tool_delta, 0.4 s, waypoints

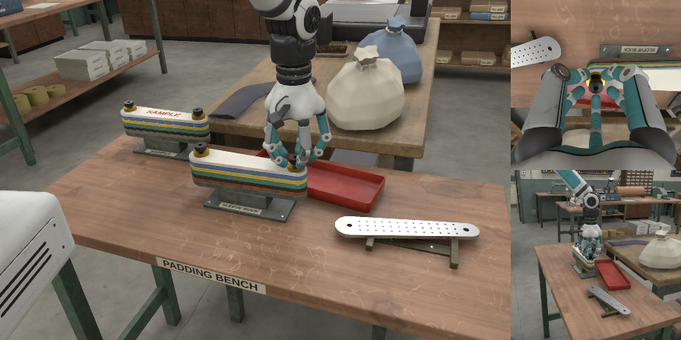R 50 395 682, 0 100 0, -26 0 97, 38, tips 0 -27 147, 26 -8 146, 16 22 146, -16 22 147, -26 -9 147. Base. Camera 1333, -3 53 85, 100 6 0

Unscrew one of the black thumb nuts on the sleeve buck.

R500501500500500596499t500499499i500500500m500500500r500500500l500500500 B500500500
